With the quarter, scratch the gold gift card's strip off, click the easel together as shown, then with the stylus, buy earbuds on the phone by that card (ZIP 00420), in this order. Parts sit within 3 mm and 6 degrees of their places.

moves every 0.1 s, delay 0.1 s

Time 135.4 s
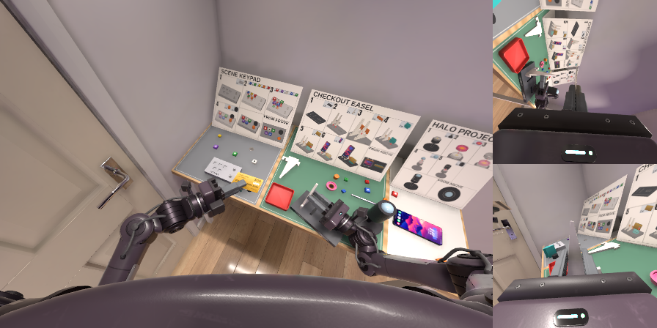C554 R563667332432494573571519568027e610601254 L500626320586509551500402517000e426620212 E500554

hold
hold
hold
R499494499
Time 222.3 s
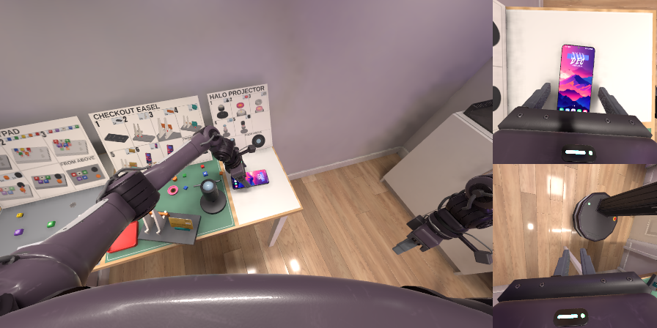C554 R617660281472594480417466456020e632545238 L501681360537593507520500402094e438596293 E500554

hold
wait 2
L501499498
hold
hold
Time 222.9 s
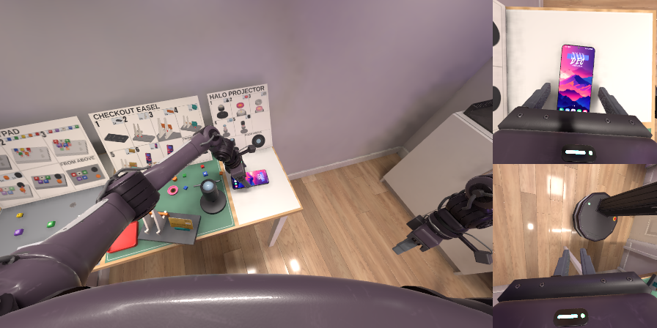C554 R617660281472594480417466456020e632545238 L501681360537593507520500402094e438596293 E500554

hold
L500505498
L500512497
L501513497500501501500
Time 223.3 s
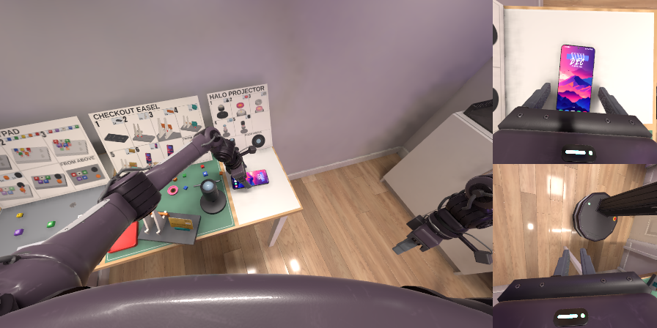C554 R617660281472594480417466456020e632545238 L502683359537593507520500402094e439596293 E500554

L500510499
L499505499
hold
hold
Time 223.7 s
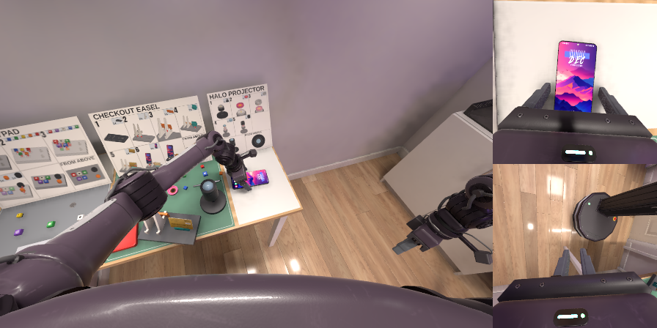C554 R617660281472594480417465456020e632545238 L502687359536593507519500402094e442596293 E500554

L498499499501500500460
L499499499501500500460
L499499498500500500460
hold
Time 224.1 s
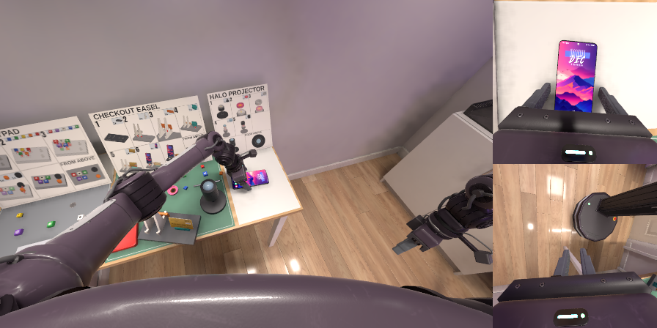C554 R617660281472594480417466456020e632545238 L502687359536593508519501402094e442596293 E500554

hold
L500498499500500499460
L500499498500500499490
L500499498500500500490
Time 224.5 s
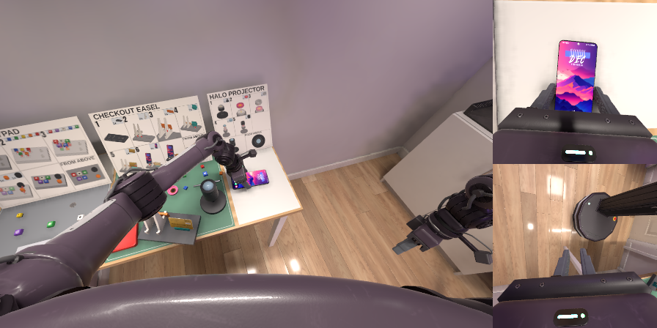C554 R617660281472594480417466456020e632545238 L502687359536593507519500402075e442596293 E500554

L499499498500500500490
hold
hold
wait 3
L499484499
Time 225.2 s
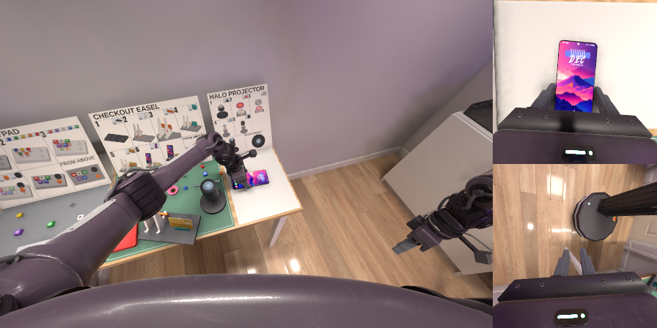C554 R617660281472594480417466456020e632545238 L502687359536593507519500402075e442596293 E500554

L499468498
L498457498502498499500
L496453497503496498500
L495450495503495498500
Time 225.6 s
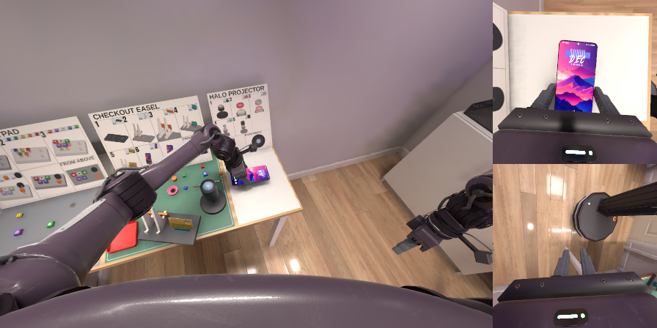C554 R617660281472594480417465456020e632545238 L502676359536593509521502402075e434596292 E500554

L493447494504494498500
L490448492506493498500
L485450489507491498500
L480453485508489497500
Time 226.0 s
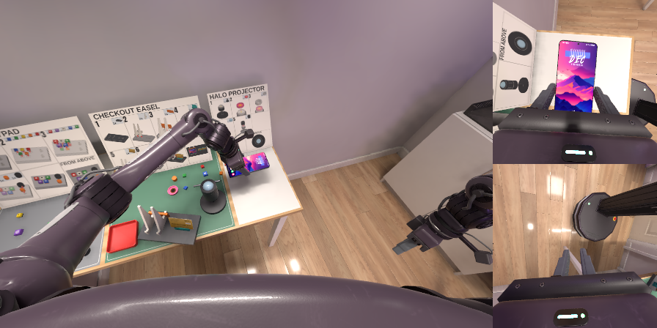C554 R617660281472594480417465456020e632545238 L499654357537591519530508405075e422595289 E500554

L475457481509488495500
L470463477510488494500
L466469475511487494500
L463476473511486494500
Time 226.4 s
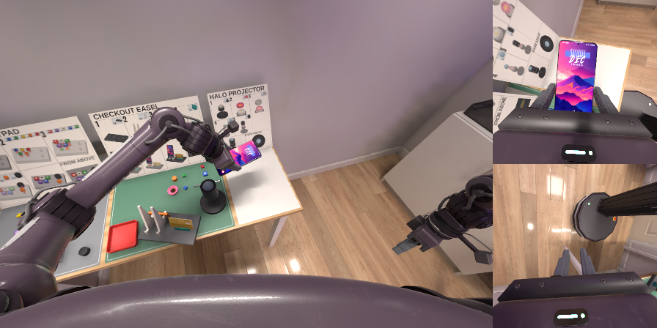C554 R617660281472594480417465456020e632545238 L488635349537585538547518414075e405595279 E500554

L461482471511486493500
L462488471512487492500
L464492472512488492500
L467496474510489492500
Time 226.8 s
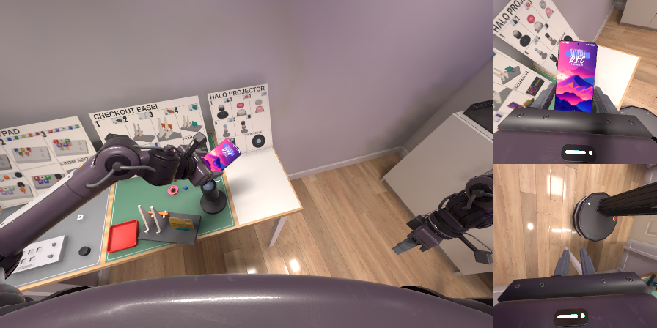C554 R618660281472594480417465456020e633545238 L474627338535574557565525428075e384588254 E500554

L470499478509491493500
L472501480509492494500
L473502481509491493500
L471503481510491492500
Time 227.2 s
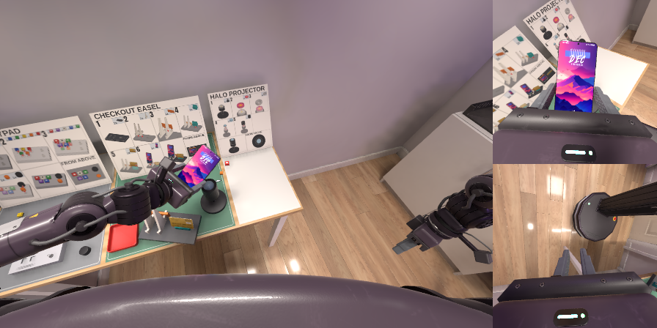C554 R618659281472594480417466456020e633545239 L460627328532561572577527443075e372564237 E500554

L469504480510491492500
L465507477511490492500
L461512474513489490500
L458516473514489489500
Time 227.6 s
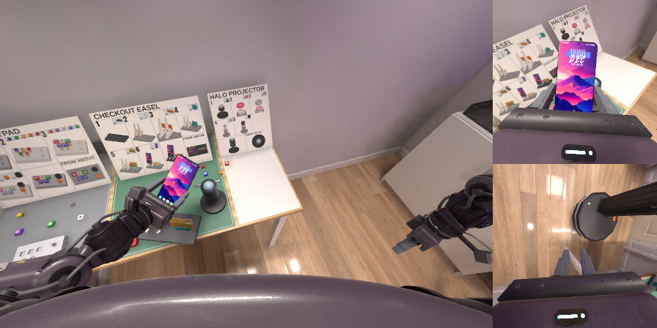C554 R618660281472594480417466456020e633545239 L445630317527545585588524459075e370553235 E500554

L459519473514489488500
L461523475515490487500
L463527477515491487500
L469530482514492488500e518550467
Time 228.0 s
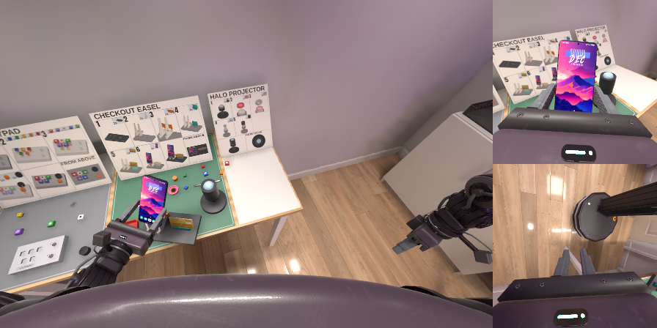C554 R618659281472594480417466456020e633545239 L428638305519521596596515477075e372565229 E500554

L475533488514493488500e527554461
L482531497510494491500e529548466
L491525506506496494500e525535479
L497519513e518525492
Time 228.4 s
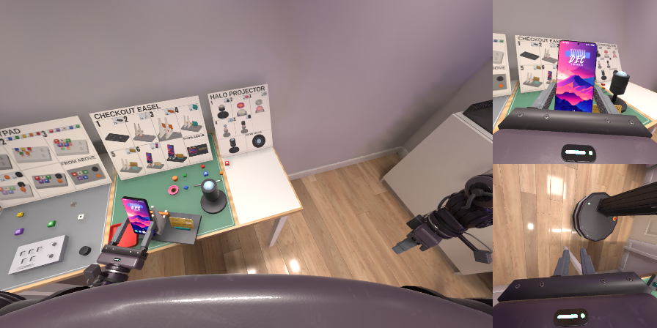C554 R618659282472594480417466456020e633545239 L417652300511499599599502489075e382586214 E500554

L500515516
L500508511
L500502503
hold
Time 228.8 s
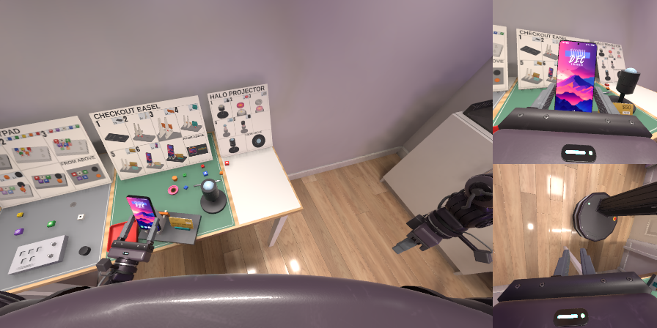C554 R618659281472594480417466456020e633546239 L416659306510497599600500490075e388594212 E500554

hold
hold
L500499500501500500500
hold
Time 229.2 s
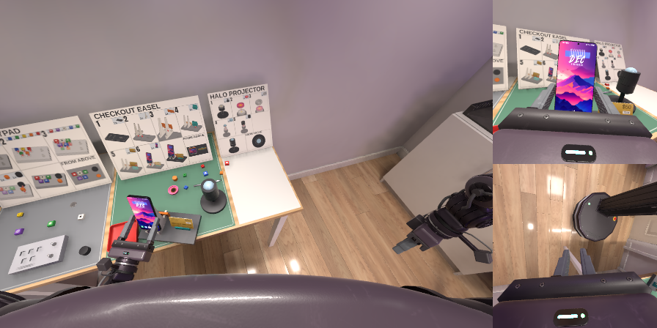C554 R618659281472594480417466456020e633545239 L416659306510497600600500490075e388594213 E500554

hold
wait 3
L499500499
hold
hold
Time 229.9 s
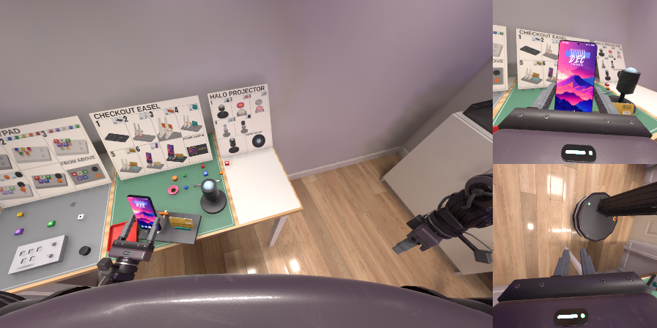C554 R618659281472594480417466456020e633545239 L416659306510497599600500490075e388594212 E500554

L501502501
L502504501
L501505500
L500505498
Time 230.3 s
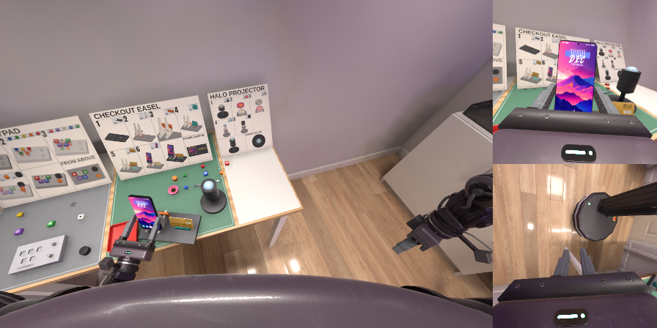C554 R618659281472594480417466456020e633545239 L416660306510497599600500490075e389596212 E500554

L500504498
L499503498
L499502499
hold
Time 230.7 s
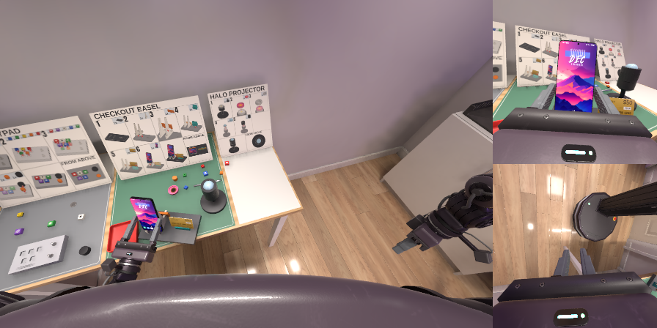C554 R618659282472594480417466456020e633546239 L417662306510497599600500490075e390597212 E500554

hold
L499501499500500499513
hold
hold
L500501499500500500500
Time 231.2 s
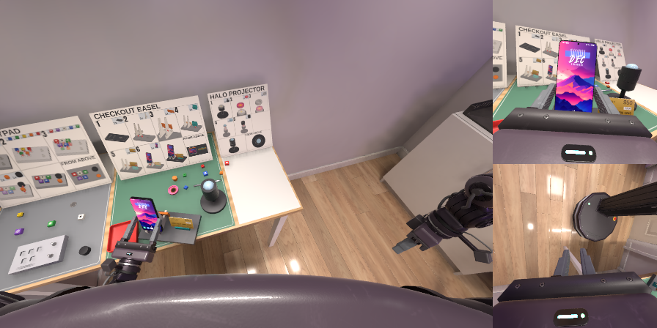C554 R618659282472594480417466456020e633546239 L416662306509497600600500491075e390597212 E500554

hold
hold
L499500497
L498500487
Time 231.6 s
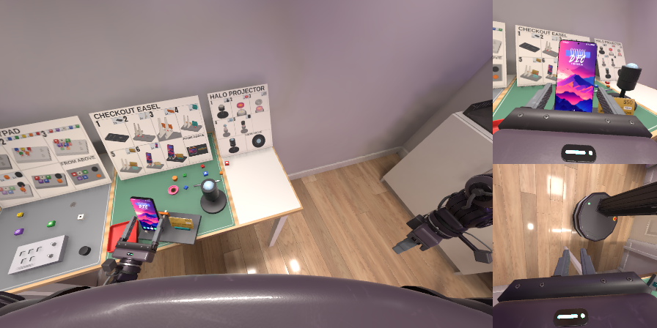C554 R618659281472594480417466456020e633545239 L417663306509497600600500491088e390597212 E500554

L498499477e502495487
L500495471500500499500e502491479
L504489472499500498460e500487478
L516483486498502495460e493483489
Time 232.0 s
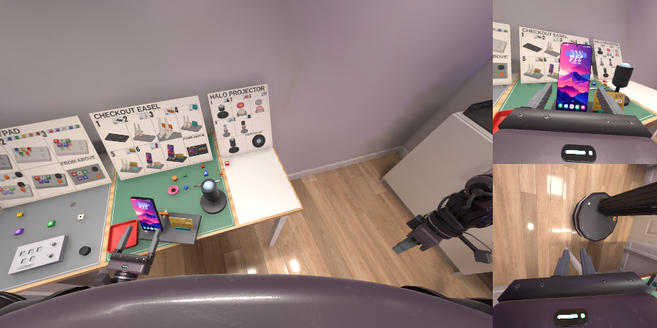C554 R618659281472594480417466456020e633545239 L417661296509498600600499491088e391595207 E500554

L529477502496503492460
L536476513494503490500
L539476518492504487460
L539475522490505484460
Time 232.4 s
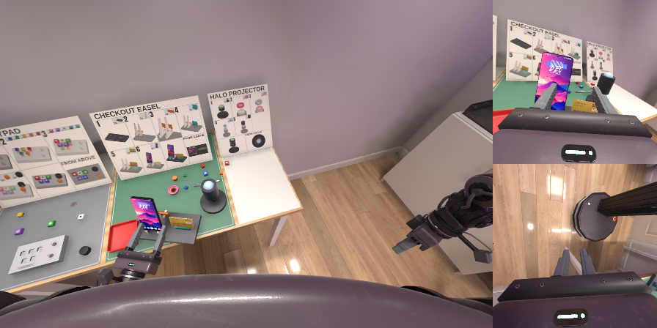C554 R618660282472594480417466456020e633546239 L430652298513504599598485487062e386588206 E500554

L537476524488505482469
L533479525486505481500
L529481527484504479500
L524485527482503477500
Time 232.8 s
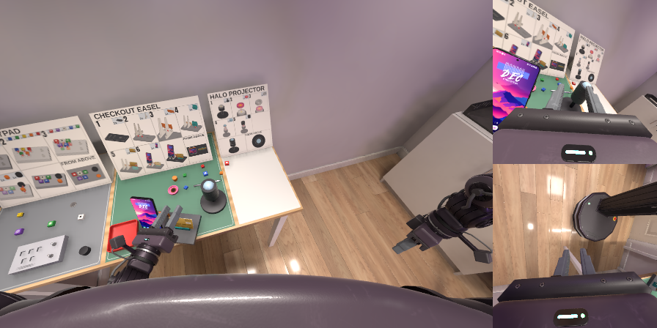C554 R618659282472594480417466456020e633546239 L446642309523518596589456487034e381583212 E500554

L520488527481503477500
L515492526480502478500
L511496525480500479500
L508499524479499479500
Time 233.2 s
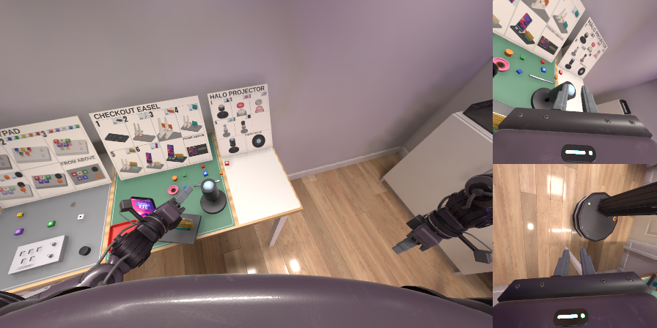C554 R618659281472594480417466456020e633546239 L455637322535535587567426503024e376578221 E500554

L506501523478498479500
L503504523477497481500
L500506522476496482500
L499508521475495483500
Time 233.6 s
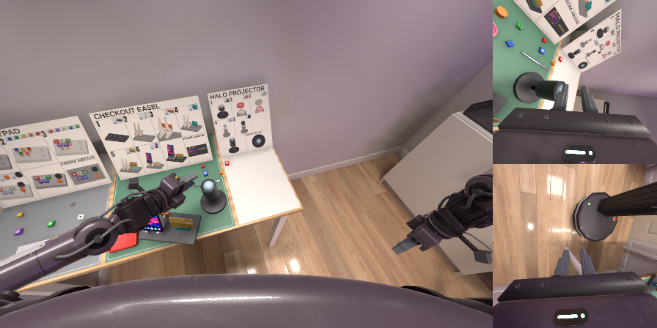C554 R618659281472594480417466456020e633545239 L457638333544550575542415532024e375578229 E500554

L499511519475494483500
L498515518475493484500
L497518518474493486500
L497521517474492488500
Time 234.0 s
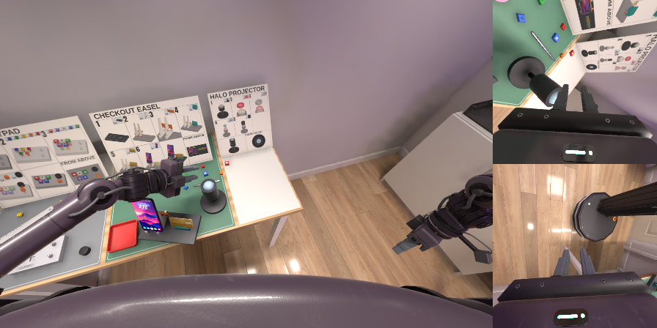C554 R618659281472594480417466456020e633545239 L457643341551561560519423562024e379587237 E500554

L497524515473491489500
L497528514473490490500
L498532513473490491500
L499538510474490493500
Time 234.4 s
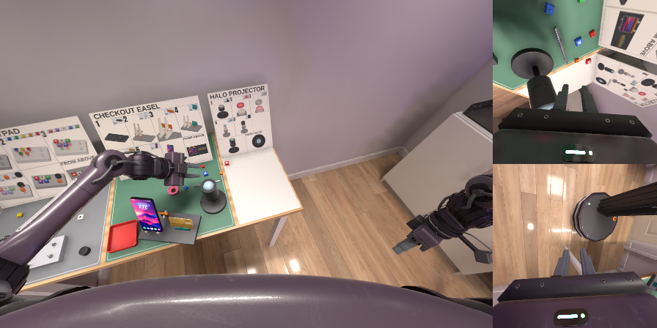C554 R618659281472594480417466456020e633545238 L456656349557573538494458590024e389597251 E500554

L501543508476490494500
L504548505478491496500
L506546502481492497500
L503528500489495499500
